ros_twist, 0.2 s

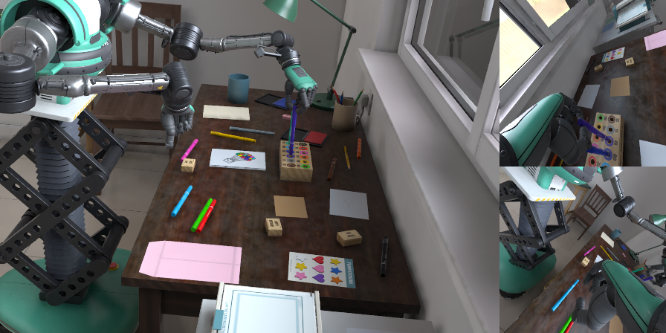R 350 -258 199, 0 0 -100, -17 99 0, 14, tips 18 26 107, 17 67 108, 7 43 74, -10 40 66, -22 39 59. L 665 74 183, 2 -8 -100, -64 76 -7, 2, tips 18 -34 106, 19 -57 108, 6 -45 64, -10 -43 57, -22 -42 51. Base. Camera 570 -1510 780, -2 90 -44, 100 6 8

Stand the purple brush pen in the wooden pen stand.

right_twist: {linear: {x: 0.000, y: 0.000, z: 0.000}, angular: {x: 0.00, y: 0.00, z: 0.00}}
right_gripper: {position: 0.014}
right_thumb: {thumb_x: 0.000, thumb_y: 0.000, thumb_z: 0.000}
right_index: {index_x: 0.000, index_y: 0.000, index_z: 0.000}
right_middle: {middle_x: 0.000, middle_y: 0.000, middle_z: 0.000}
right_ring: {ring_x: 0.000, ring_y: 0.000, ring_z: 0.000}
right_little: {little_x: 0.000, little_y: 0.000, little_z: 0.000}
left_twist: {linear: {x: 0.002, y: -0.002, z: -0.026}, angular: {x: 0.00, y: 0.00, z: 0.00}}
left_gripper: {position: 0.000}
left_thumb: {thumb_x: 0.000, thumb_y: 0.000, thumb_z: 0.000}
left_index: {index_x: 0.000, index_y: 0.000, index_z: 0.000}
left_middle: {middle_x: 0.000, middle_y: 0.000, middle_z: 0.000}
left_ring: {ring_x: 0.000, ring_y: 0.000, ring_z: 0.000}
left_little: {little_x: 0.000, little_y: 0.000, little_z: 0.000}
cmd_vel: {linear: {x: 0.000, y: 0.000}, angular: {z: 0.00}}
